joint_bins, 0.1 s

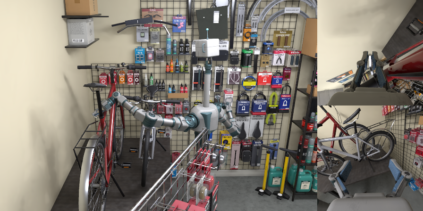R joints -28 29 74 116 -59 78 -36, 267 -513 1280, 87 49 -7, 45 -85 -27, 96. L joints 132 67 -109 65 -137 85 -39, 493 764 1505, 28 82 -50, -28 -43 -86, 11. Torso joints 552. Base. Camera -1154 2067 2274, 59 -74 -32, -78 -62 0

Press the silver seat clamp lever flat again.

128 128 128 128 128 128 128 255 132 135 129 139 129 128 118 0 128 128 128 128
